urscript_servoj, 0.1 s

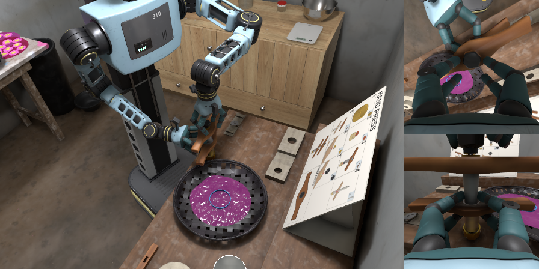R joints -34 -9 -12 105 117 -26 -44, 411 -30 887, 88 48 0, 48 -88 0, 16, tips 19 -17 130, 19 15 129, -19 20 130, -19 -20 130. L joints 79 10 -84 88 80 -94 -21, 434 -31 985, -2 0 -100, 13 99 0, 38, tips 18 27 131, 19 -27 131, -19 -27 131, -19 27 131. Torso joints 756. Base. Camera 1025 -522 1745, -55 42 -72, 67 74 -8
servoj([-0.6007, -0.1505, -0.2030, 1.8269, 2.0357, -0.4584, -0.7669]) # right
rq_move(218) # right
set_thumb([0.019, -0.017, 0.130]) # right
set_index([0.019, 0.015, 0.129]) # right
set_middle([-0.019, 0.020, 0.130]) # right
set_ring([-0.019, -0.020, 0.130]) # right
servoj([1.3742, 0.1797, -1.4664, 1.5334, 1.3960, -1.6396, -0.3598]) # left
rq_move(168) # left
set_thumb([0.018, 0.027, 0.131]) # left
set_index([0.019, -0.027, 0.131]) # left
set_middle([-0.019, -0.027, 0.131]) # left
set_ring([-0.019, 0.027, 0.131]) # left
set_torso([0.756])
set_base([0.000, 0.000, 0.0000])

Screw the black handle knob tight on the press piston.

servoj([-0.6004, -0.1516, -0.2012, 1.8253, 2.0370, -0.4620, -0.7702]) # right
rq_move(252) # right
set_thumb([0.019, 0.013, 0.114]) # right
set_index([0.020, -0.029, 0.092]) # right
set_middle([-0.019, -0.030, 0.085]) # right
set_ring([-0.019, 0.030, 0.084]) # right
servoj([1.3312, 0.2325, -1.4205, 1.5938, 1.3616, -1.6608, 0.2908]) # left
set_index([0.019, -0.028, 0.131]) # left
set_middle([-0.019, -0.026, 0.130]) # left
set_ring([-0.019, 0.026, 0.131]) # left
set_base([0.000, 0.000, 0.0002])
